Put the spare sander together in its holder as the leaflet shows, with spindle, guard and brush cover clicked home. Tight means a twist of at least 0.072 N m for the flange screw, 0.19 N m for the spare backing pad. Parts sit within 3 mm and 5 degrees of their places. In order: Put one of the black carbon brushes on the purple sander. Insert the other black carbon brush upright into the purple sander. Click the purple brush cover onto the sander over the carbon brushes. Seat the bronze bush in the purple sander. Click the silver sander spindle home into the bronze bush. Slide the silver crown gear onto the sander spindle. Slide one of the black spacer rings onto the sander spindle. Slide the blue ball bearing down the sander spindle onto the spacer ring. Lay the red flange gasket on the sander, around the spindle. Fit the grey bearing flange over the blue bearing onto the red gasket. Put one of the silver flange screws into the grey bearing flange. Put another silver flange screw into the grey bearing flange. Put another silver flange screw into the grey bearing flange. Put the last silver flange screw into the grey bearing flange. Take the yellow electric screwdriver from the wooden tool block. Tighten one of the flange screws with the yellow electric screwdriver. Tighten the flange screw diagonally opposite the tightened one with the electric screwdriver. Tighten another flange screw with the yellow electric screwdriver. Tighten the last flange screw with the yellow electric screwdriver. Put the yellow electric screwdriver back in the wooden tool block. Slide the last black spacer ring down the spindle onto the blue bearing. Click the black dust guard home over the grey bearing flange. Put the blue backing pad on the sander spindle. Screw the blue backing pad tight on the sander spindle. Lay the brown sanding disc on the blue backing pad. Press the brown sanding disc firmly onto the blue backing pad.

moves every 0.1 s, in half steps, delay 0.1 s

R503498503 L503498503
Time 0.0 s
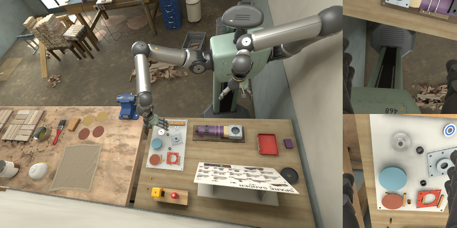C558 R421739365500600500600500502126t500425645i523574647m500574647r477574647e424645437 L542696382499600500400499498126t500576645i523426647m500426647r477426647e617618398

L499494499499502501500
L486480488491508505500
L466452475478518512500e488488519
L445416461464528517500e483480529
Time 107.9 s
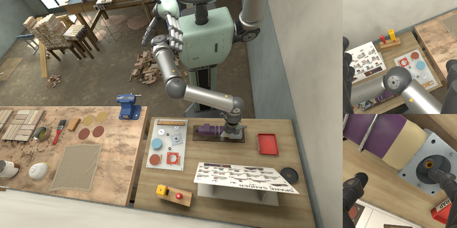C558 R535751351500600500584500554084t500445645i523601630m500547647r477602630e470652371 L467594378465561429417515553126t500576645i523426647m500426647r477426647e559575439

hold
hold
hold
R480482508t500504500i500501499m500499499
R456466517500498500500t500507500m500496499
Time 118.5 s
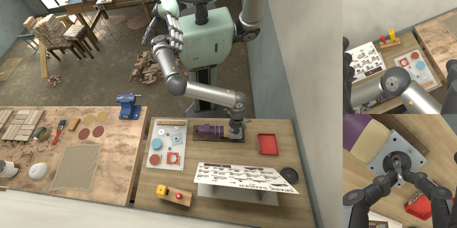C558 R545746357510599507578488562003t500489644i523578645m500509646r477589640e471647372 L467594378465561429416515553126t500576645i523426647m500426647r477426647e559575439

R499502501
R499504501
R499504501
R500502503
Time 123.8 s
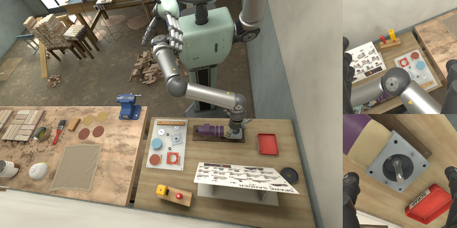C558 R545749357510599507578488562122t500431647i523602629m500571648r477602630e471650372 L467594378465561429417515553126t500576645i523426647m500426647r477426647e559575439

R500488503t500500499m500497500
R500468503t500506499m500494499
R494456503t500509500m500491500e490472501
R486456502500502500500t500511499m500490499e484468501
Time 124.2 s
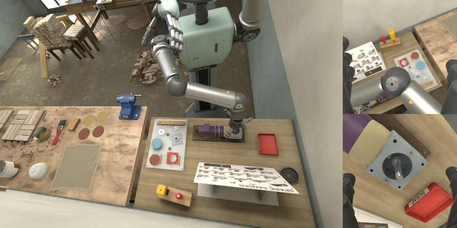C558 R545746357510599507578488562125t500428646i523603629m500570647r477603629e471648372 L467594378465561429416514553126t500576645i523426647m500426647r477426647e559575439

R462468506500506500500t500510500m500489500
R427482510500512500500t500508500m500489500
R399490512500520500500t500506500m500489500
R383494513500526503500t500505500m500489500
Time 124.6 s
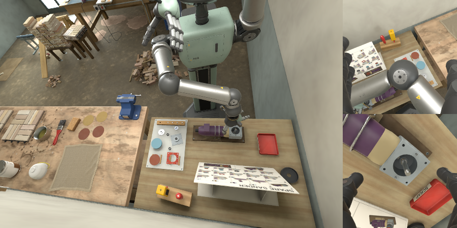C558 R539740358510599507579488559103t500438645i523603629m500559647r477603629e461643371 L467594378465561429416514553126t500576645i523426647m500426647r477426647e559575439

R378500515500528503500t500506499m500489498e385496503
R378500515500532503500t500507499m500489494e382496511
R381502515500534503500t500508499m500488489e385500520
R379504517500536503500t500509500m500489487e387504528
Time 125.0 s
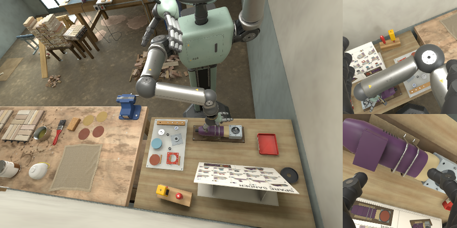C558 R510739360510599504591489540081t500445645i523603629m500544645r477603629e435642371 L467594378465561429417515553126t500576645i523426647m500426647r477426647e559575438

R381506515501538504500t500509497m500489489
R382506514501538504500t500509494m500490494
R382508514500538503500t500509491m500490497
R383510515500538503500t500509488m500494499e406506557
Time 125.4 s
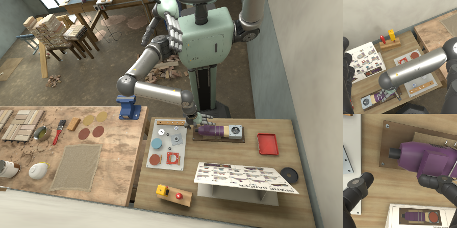C558 R483740363509600501599491512057t500455643i523603629m500530631r477603629e410644379 L467594378465561429417515553126t500576645i523426647m500426647r477426647e559575439

R383512515501538504500t500510489m500495500
R385512514501538504500t500510492m500497500
R382518514501536504500t500508496
R383522515501534504500t500507499
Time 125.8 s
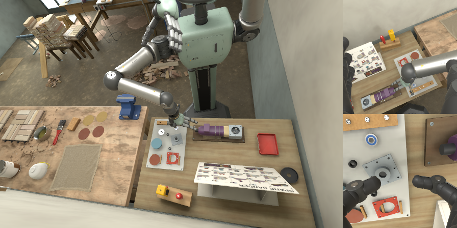C558 R457743366507600499598493483038t500468630i523603629m500523631r477603629e389646393 L467594378465561429417515553126t500576645i523426647m500426647r477426647e559575439

R386530516501530504500t500506500
R392538513500528503500m500498499e446524574
R410544512500522503500t500506499i500497503m500494497r500498502
R435548509500516503500t500501500i500500501m500499500r500499500
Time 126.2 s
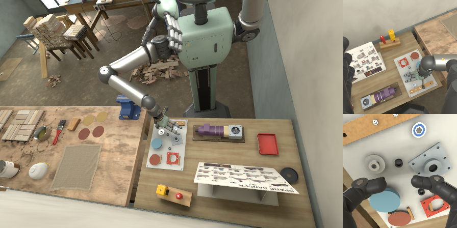C558 R432750368505600498592494461029t500475629i523603629m500522631r477603629e374652411 L466594378465561429417515553126t500576645i523426647m500426647r477426647e559575438

R462546506500512503500t500501499i500499501m500497499
R483532502t500500501i500501499m500503502r500501499
R497518503500502500500r500504496
Rm500503501r500504496
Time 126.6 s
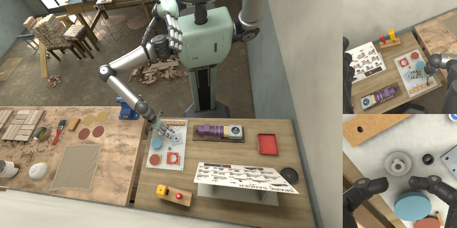C558 R422759369504600498588496452024t500477628i523601630m500519630r477599632e371656416 L467594378465561429417515553126t500576645i523426647m500426647r477426647e559575438

Rr500504496
Rr500502498
hold
R501498501
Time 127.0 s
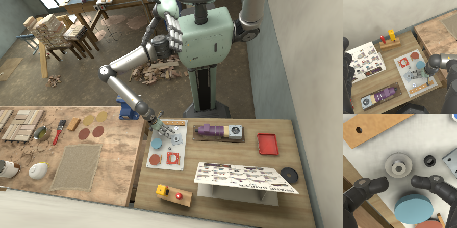C558 R422760369504600498588496452027t500477629i523601631m500521631r477599632e371657416 L467594378465561429417515553126t500576645i523426647m500426647r477426647e559575438

hold
R504498502
Rr500503498
hold
Rr500504496
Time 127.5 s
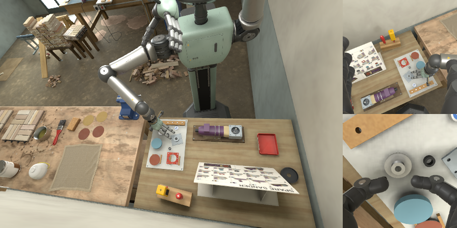C558 R422760369504600498588496452027t500477629i523601631m500522631r477599632e371657416 L467594378465561429417515553126t500576645i523426647m500426647r477426647e559575438

hold
R501500501r500502498
R501510501
R501520501499502501500
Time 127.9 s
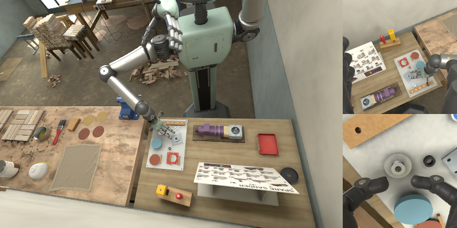C558 R422761369504600498588496452027t500477629i523601631m500522631r477602629e371657416 L467594378465561429417515553126t500576645i523426647m500426647r477426647e559575438

R501526501
R501528501
R503522503
R501514501
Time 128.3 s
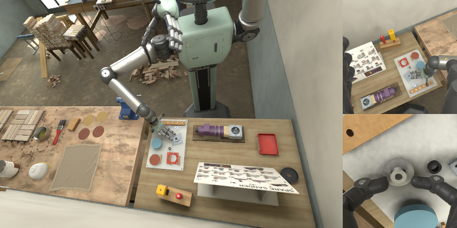C558 R422767369503600498587496451027t500477629i523601631m500522631r477603629e372659414 L467594378465561429417515553126t500576645i523426647m500426647r477426647e559575438

R501506501
hold
hold
hold
R501498501501500501500t500504500m500496500
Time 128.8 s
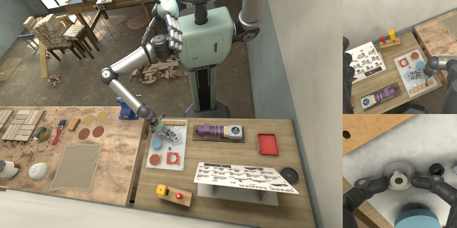C558 R422769369504600498587496451027t500477629i523601631m500522631r477603629e372659413 L467594378465561429417515553126t500576645i523426647m500426647r477426647e559575438

Rt500505500m500495500
Rm500495500
Rt500504500m500495500
R503496503t500500499m500495500
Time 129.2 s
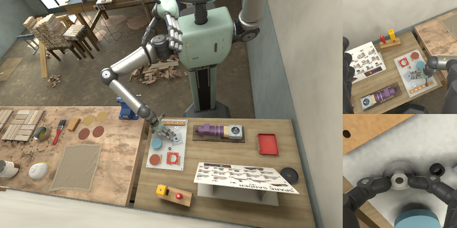C558 R422769369503600498587497451019t500481629i523601631m500517631r477603629e373659413 L467594378465561429417515553126t500576645i523426647m500426647r477426647e559575438

Rm500498499
Rt500502498i500499500m500495497r500497503
Rt500503498i500497503r500494505
Rt500502499i500496503m500497498
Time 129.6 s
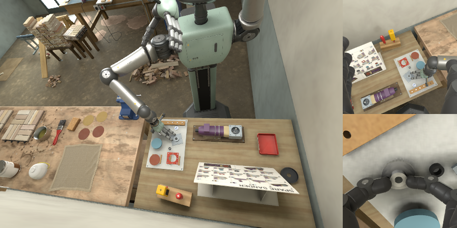C558 R422768369503600498587497451017t500481629i523599632m500515630r477602630e373659413 L467594378465561429417515553126t500576645i523426647m500426647r477426647e559575438

Rt500503499m500496499r500494505
Rr500494505
Ri500497502r500494504
Rt500503499i500495503m500495498r500497502
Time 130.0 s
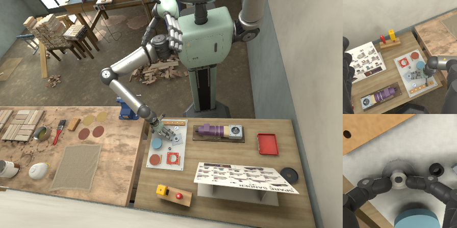C558 R422768369503600498587497451016t500481629i523596634m500515630r477596635e373659413 L467594378465561429417515553126t500576645i523426647m500426647r477426647e559575438

hold
Ri500497502r500499500
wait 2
R504478502
R511454498e500480500 Le496502498
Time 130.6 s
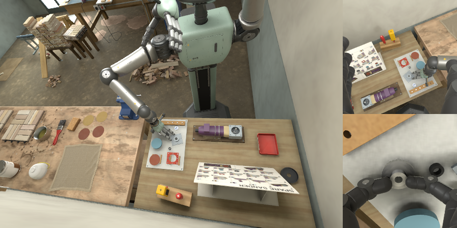C558 R422768369503600498587497451016t500481629i523591638m500515630r477591638e373659413 L467594378465561429417515553126t500576645i523426647m500426647r477426647e559575438

R537440484t500504499i500499501m500494498r500500501e512470478
R568438473t500505498i500497502m500494497r500497502
R592446467t500506498i500495503m500493497r500495503
R605454466t500507497i500495503m500491496r500495503
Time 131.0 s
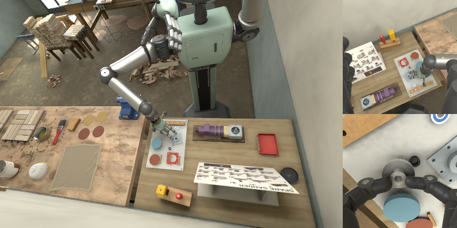C558 R430757366503600498587496451016t500481629i523591638m500514631r477591638e376654408 L466594378465561429417515553126t500576645i523426647m500426647r477426647e559575438

R610462469i500494503r500495503e571476421
R613466472t500508496i500494503m500489494r500495503e581476422
R616468475500502500500i500494503r500494503e588480427
R615472477e592486434
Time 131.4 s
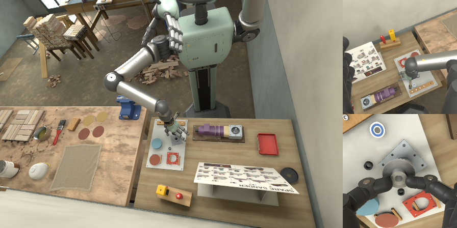C558 R453749358503600499587497451015t500482630i523584642m500515631r477584642e391649391 L467594377465561429416515553126t500576645i523426647m500426647r477426647e559575438

R620474479499502499500i500496502r500496502e597488440
R619478485e602478449
R618480489e608470457
R618482492e609482464
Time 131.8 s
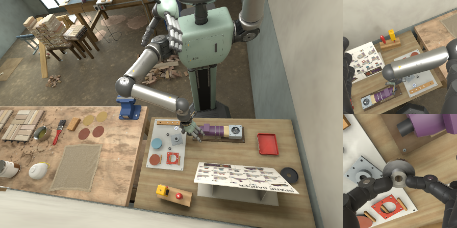C558 R479744354503600499586497450015t500482630i523579644m500515631r477580644e413645377 L467594378465561429416515553126t500576645i523426647m500426647r477426647e559575438

R618482494499502499500e607492471
R619484499
R623486503
R624488505e616500493
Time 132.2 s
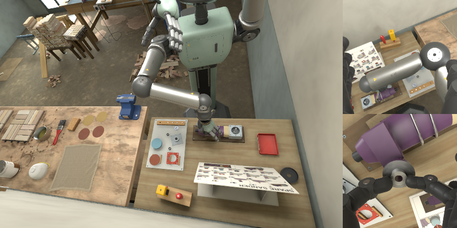C558 R504740352503600498586497449015t500482630i523579645m500515631r477579645e436642371 L467594378465561429416515553126t500576645i523426647m500426647r477426647e559575438

R623492509e622486505
R616496513497502500500e618488513
R606502517e604504515
R586508516e582516514
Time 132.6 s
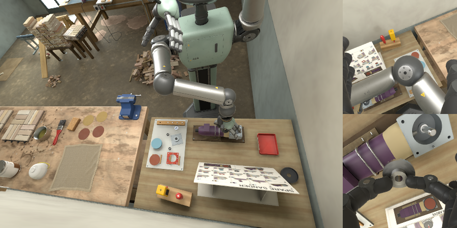C558 R531739354503600498586497449015t500482630i523579645m500515631r477579645e462640371 L467594378465561429416515553126t500576645i523426647m500426647r477426647e559575439

R558516512e558516512
R529518508e530520505
R510510505e513512502
hold
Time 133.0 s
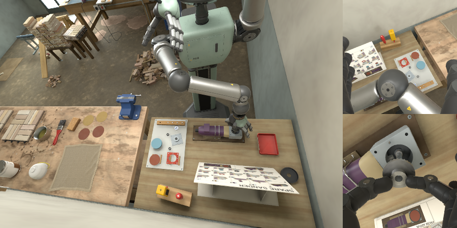C558 R545742356503600498585497448015t500482630i523579645m500515631r477579645e475644374 L467594378465561429416514553126t500576645i523426647m500426647r477426647e559575439

R499498501
hold
hold
hold
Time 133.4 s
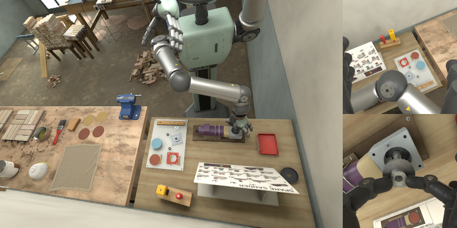C558 R545743356503600498586496448015t500482630i523579645m500515631r477579645e476644374 L467594378465561429416515553126t500576645i523426647m500426647r477426647e559575439

R497498503
hold
R497498503
hold
hold
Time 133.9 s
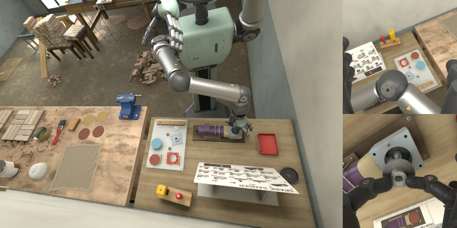C558 R545743356503600498586496448015t500482630i523579645m500515631r477579645e475644374 L467594378465561429416515553126t500576645i523426647m500426647r477426647e559575439

hold
R500500503501500501500
R503502503503500506500
R503504503504500507500
R503504503504500507500
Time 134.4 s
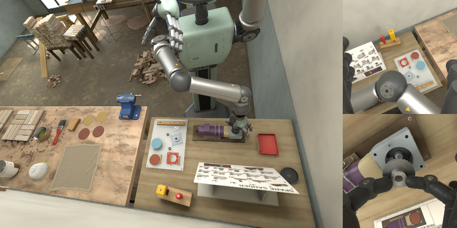C558 R545744357501600499586498448015t500482630i523579645m500515631r477579645e477644375 L467594378465561429416515553126t500576645i523426647m500426647r477426647e559575439

R501504501
R501504501
R500504503
R498504504
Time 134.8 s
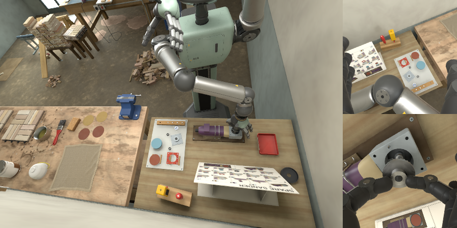C558 R545745357498600501586502448015t500482630i523579645m500515631r477579645e481645376 L467594378465561429416514553126t500576645i523426647m500426647r477426647e559575439

R497504503
R499506501
R500508503
R500508503
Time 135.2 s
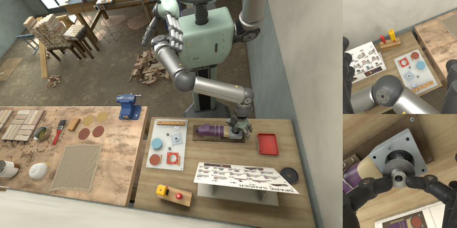C558 R545746357498600501586502448015t500482630i523579645m500515631r477579645e481646376 L467594378465561429417515553126t500576645i523426647m500426647r477426647e559575439

R499508501
R499508501
R499508501
R499508501
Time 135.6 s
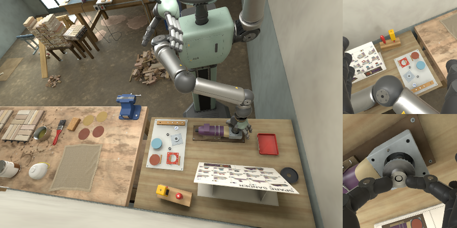C558 R545749357498600501586502448015t500482630i523579645m500515631r477579645e481648375 L467594378465561429416514553126t500576645i523426647m500426647r477426647e559575439

R500510503
R500510503
R500508503
R500508503
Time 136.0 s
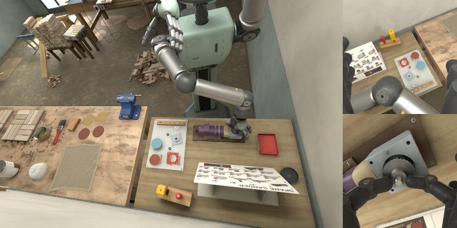C558 R545751357498600501586502448015t500482630i523579645m500515631r477579645e481649375 L467594378465561429416514553126t500576645i523426647m500426647r477426647e559575439

R499508501
R499508501
R500508503
R500508503
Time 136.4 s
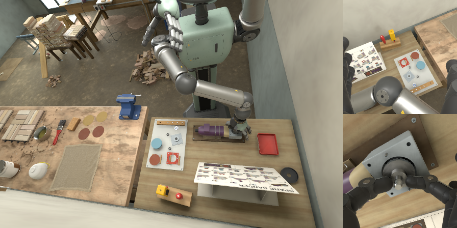C558 R545753357498600501586502448015t500482630i523579645m500515631r477579645e482651375 L467594378465561429416515553126t500576645i523426647m500426647r477426647e559575439

R499506501
hold
hold
hold
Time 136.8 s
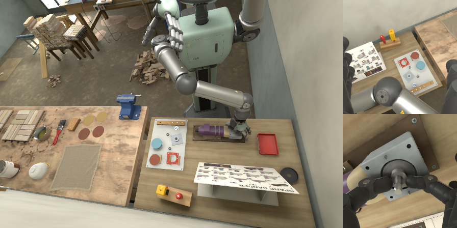C558 R545755357498600501586502448015t500482630i523579645m500515631r477579645e482652375 L467594378465561429416515553126t500576645i523426647m500426647r477426647e559575439

R500498503t500504498m500494497r500499500
Rt500501500m500499500r500501500
Rt500499500m500501500r500501500
Rr500501500
Rt500498500i500502499m500502500r500501499
Rt500495500i500512494m500505500r500511493
Rt500495499i500517490m500506499r500514492
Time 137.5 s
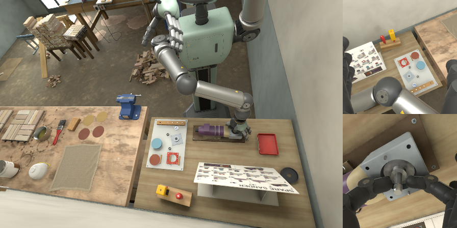C558 R545755357498600501586502448016t500481630i523579645m500515631r477580645e482652375 L467594378465561429416515553126t500576645i523426647m500426647r477426647e559575439

Rt500497499i500516490r500514492
Ri500512491r500512492
Ri500509493r500509492
R499486501r500506495
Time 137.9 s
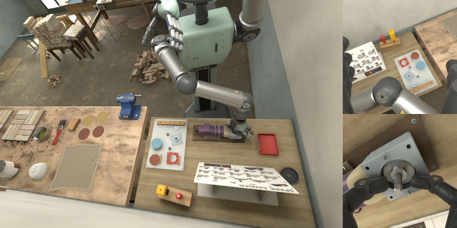C558 R545755357498600501586502448026t500477629i523595636m500521630r477594636e482652375 L467594378465561429416515553126t500576645i523426647m500426647r477426647e559575439

R499466501i500504497r500505496
R494454500
R487454495500498500500
R462468483500496500500e468474492
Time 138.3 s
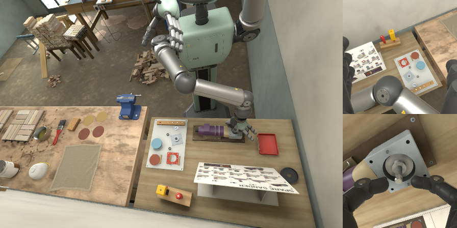C558 R545750357498600501586502448027t500477629i523602629m500521630r477602630e480649375 L467594378465561429416514553126t500576645i523426647m500426647r477426647e559575439

R430484466500492500500r500501499e443474485
R401496455500488500500
R383502453501486499500
R377504459500482497500
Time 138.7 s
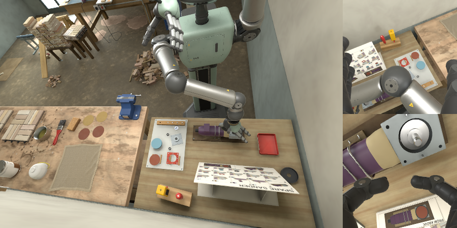C558 R531745350498600500588502453027t500477629i523603629m500521630r477602630e468643372 L467594378465561429417514553126t500576645i523426647m500426647r477426647e559575438

R377506464499480499500e397484495
R377508470499480499500e401484502
R374510473499478499500
R375512480501478499500
